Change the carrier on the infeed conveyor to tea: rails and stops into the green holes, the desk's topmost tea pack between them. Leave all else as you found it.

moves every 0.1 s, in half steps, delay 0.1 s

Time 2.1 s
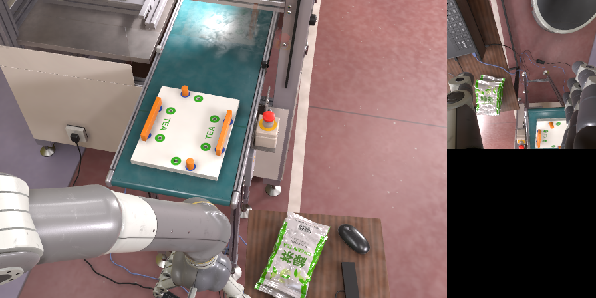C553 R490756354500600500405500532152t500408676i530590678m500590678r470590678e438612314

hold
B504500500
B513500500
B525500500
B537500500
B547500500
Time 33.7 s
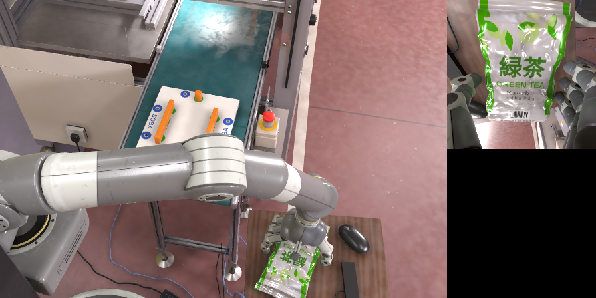C553 R550815407498600500408498540129t500422676i530574678m500574678r470572678e496672374

R500506500t500507500i500488500m500488500r500488500
Rt500508500i500488500m500488500r500488500
Rt500509500i500488500m500488500r500488500
Rt500510499i500488500m500488500r500488500
Rt500511500i500488500m500488500r500488500
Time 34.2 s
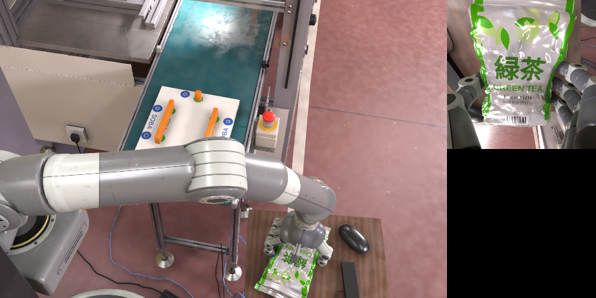C553 R550818407498600500408498539101t500431676i530557678m500556678r470555678e496674375

Rt500512500i500488500m500488500r500489500
Rt500512500i500495500m500495500r500495500
Rt500499500i500495500m500495500r500495500
Ri500495500m500496500r500495500
hold
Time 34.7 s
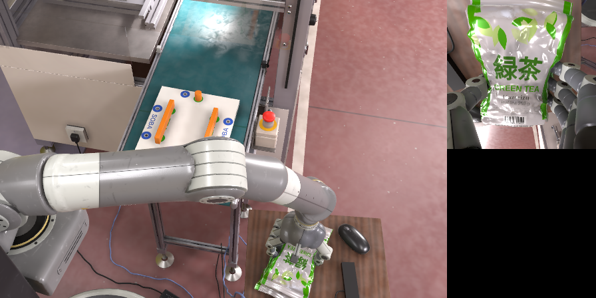C553 R551818407498600500408498539086t500438676i530548678m500547678r470548678e496674375

Rt500503500i500500499m500500499r500500499
Rt500509501i500499500m500499500r500499500
Rt500512501i500497500m500497500r500497500
Rt500511500
R498496499
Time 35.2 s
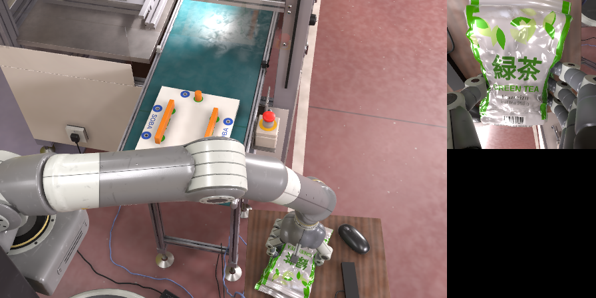C553 R551818407498600500408498539082t500440676i530548678m500546678r470547678e496674375

R500478500i500496500m500496500r500496500
R500454500t500506500i500495500r500495500
R500428500t500506500m500496500
R496414505t500507500m500496499r500495499
R484416524i500496499m500496499
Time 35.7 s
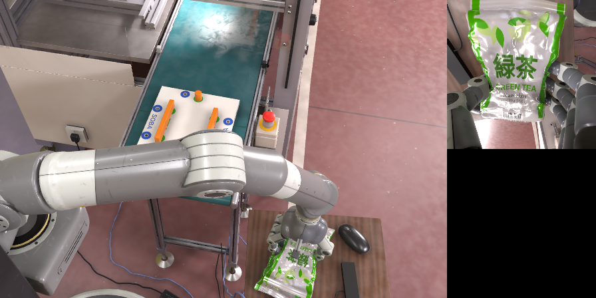C553 R551806407499600500408499540077t500443676i530545678m500544678r470545678e493662373

R466432548r500495499
R450462568500498500500t500507500i500496500m500496500
R439488582500496500500i500496500
R438498586499496502500r500496500
R438498588499496502500t500507500
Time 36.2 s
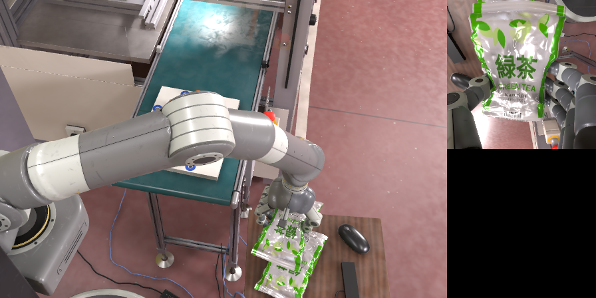C553 R538795424499600501407499538073t500445676i530543678m500541678r470543678e489650384

R438498588500496500500m500497500r500495500
R436498587500496500500t500507499i500496499
R436498585m500496499
R438498586500496500500i500495499r500495499
R438498588t500506499m500496499
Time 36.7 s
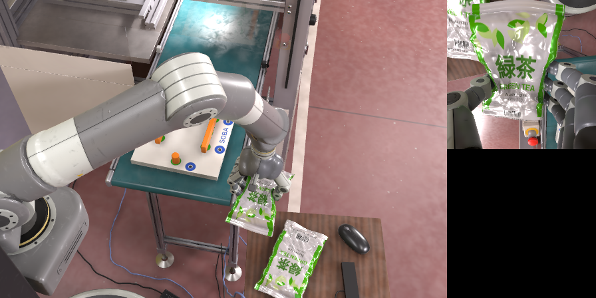C553 R523795446499600500406499535070t500448676i530542678m500540678r470542678e485648398

R436498587500496500500t500506500m500496500
R436498587i500496500r500495500
R438498588502496501500t500506500
R438498588t500507500i500496500
R438498586500496500500i500495499m500496499r500495499
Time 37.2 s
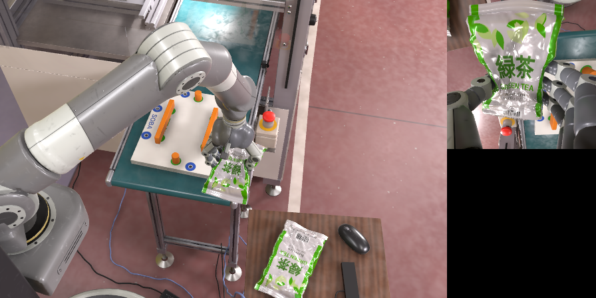C553 R503795472499600501405498532066t500449676i530541678m500538678r470540678e476648419

R436498585500496500500
R436498587500496500500
R436498587500496500500i500496500m500497500
R438498586t500505499i500497500
R438500586501496498500t500504500m500498500r500497500
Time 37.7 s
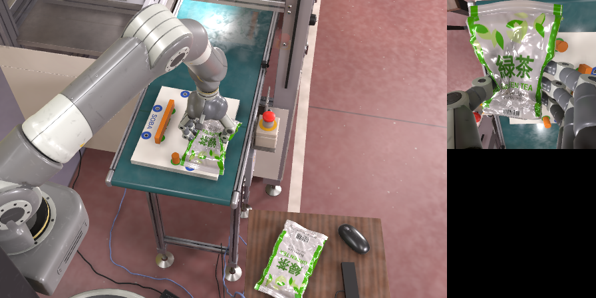C553 R485795497498600500404498528064t500450676i530539678m500537678r470539678e467653435

R439506584t500503500
R442518579502496501500t500502500i500498500m500499500
R449528570r500497500
R464530550
R478524531t500505499i500497499m500498499r500496499
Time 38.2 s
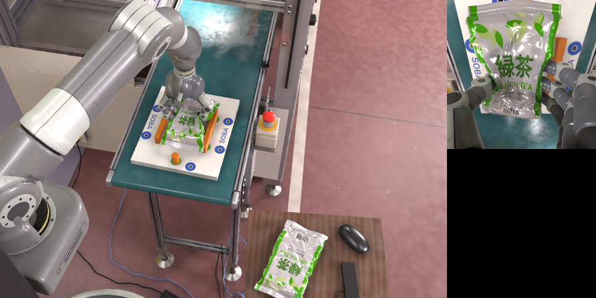C553 R470800518498600500403498526065t500449676i530540678m500537678r470539679e458663448

R491512514t500506499i500496499m500497499
hold
hold
Rt500504500i500498500m500498500
Rt500503500m500499500r500498500
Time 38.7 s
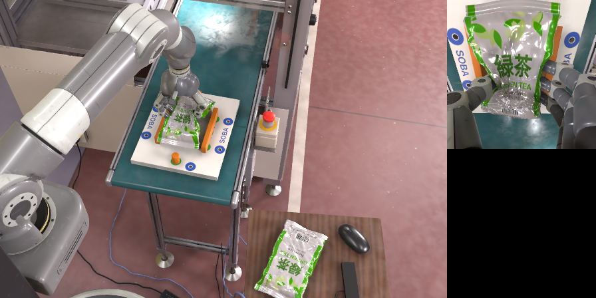C553 R468803521498600501403498526064t500450676i530539678m500537678r470538678e457666450

Rt500502500
Ri500498500
Rt500503500
Rt500505500i500497500m500498500
Rt500506499i500496499r500496499
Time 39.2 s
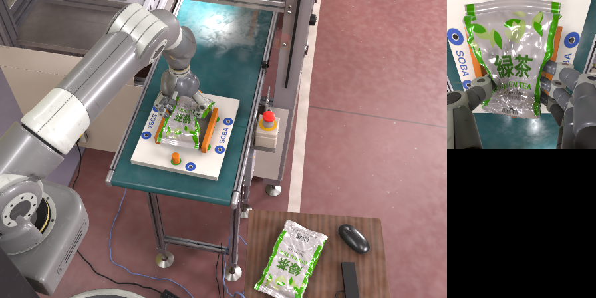C553 R468802521498600501403498526065t500449676i530539678m500537678r470539678e457665449

R500498500498500499500
hold
R498506499t500504500i500498500
R499520498t500503500r500497500
R501528498t500502500r500498500
R501532498i500498500m500499500
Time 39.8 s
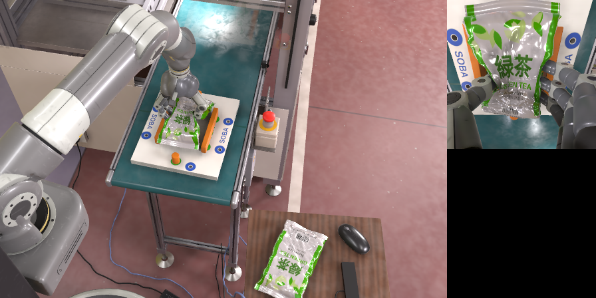C553 R468806521498600500403499526064t500449676i530539678m500537678r470539678e457669451

R500526500t500502500
R498522499t500503500
R500516500t500504500m500498500
R500514500t500505499i500497499r500496499
R500510500t500506499m500497499
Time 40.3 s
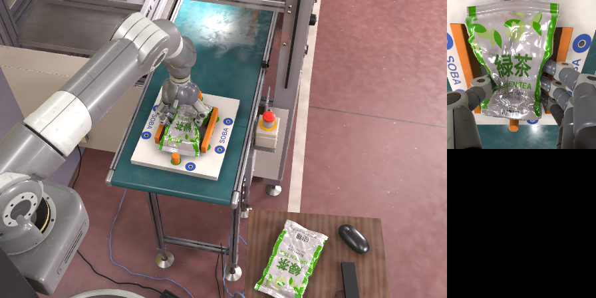C553 R468812521498600500403499526066t500448676i530539679m500537678r470539679e457674452

hold
Rt500504500
Rt500503500i500498500m500499500r500498500
Rt500502500i500499500
Rt500502500
R509492499t500499500i500504500m500505500r500503500e509496490
R516484495t500492500i500514500m500516500r500514500
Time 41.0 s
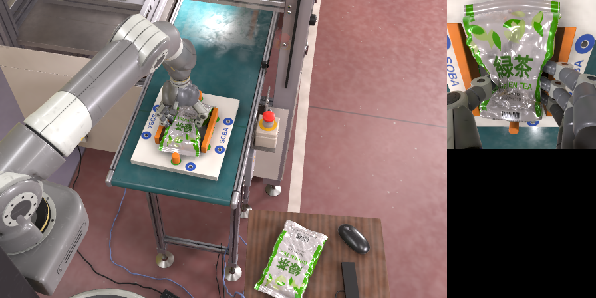C553 R469813520499600500403499526066t500448676i530540678m500538678r470540679e458674451

R516472495t500488500i500521500m500523500r500521500
R511462497t500489500i500519499m500521499r500519499
R504448499t500492500m500514499r500515498
R501434498t500496500i500505500m500505500r500507499
R497422491i500501500r500501500
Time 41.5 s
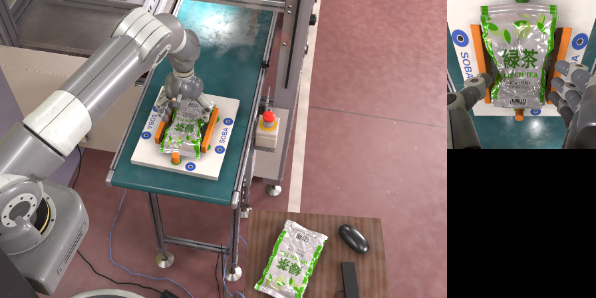C553 R471800520499600500403499526104t500436676i530563678m500563678r470565677e459664448

R489416480
R479428458
R471446439
R465462429r500499500
R466472427
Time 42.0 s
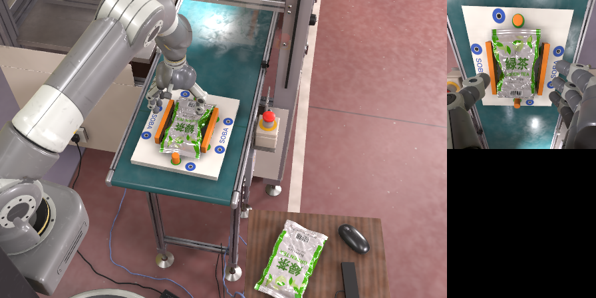C553 R466784509499600501403499526104t500435676i530562678m500563678r470563678e457647440

R473482439
R483488459
R491494481
hold
hold
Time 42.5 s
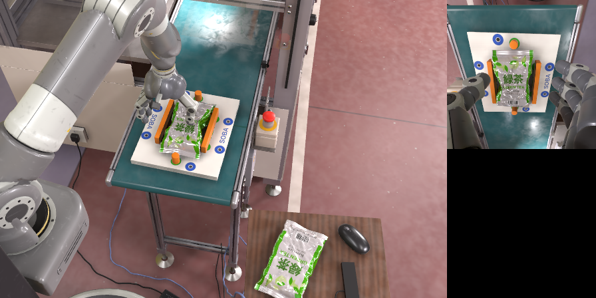C553 R461780497499600500403499526104t500435676i530562678m500563678r470563678e455635433

R500500500
hold
hold
hold
hold
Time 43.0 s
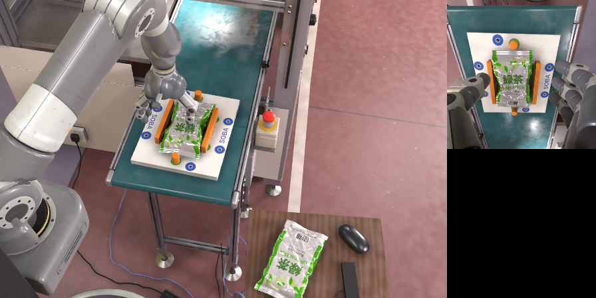C553 R461780497499600500403499526104t500435676i530562678m500563678r470563678e455635433

hold
hold
hold
hold
hold
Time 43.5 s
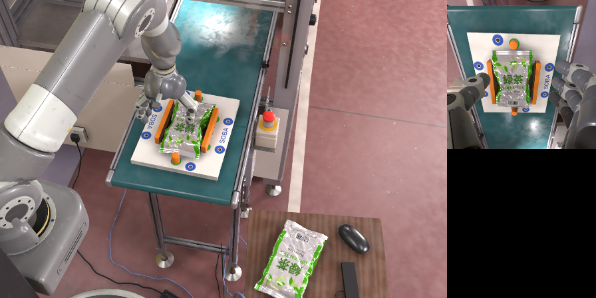C553 R461780497499600500403499526104t500435676i530562678m500563678r470563678e455635433

done
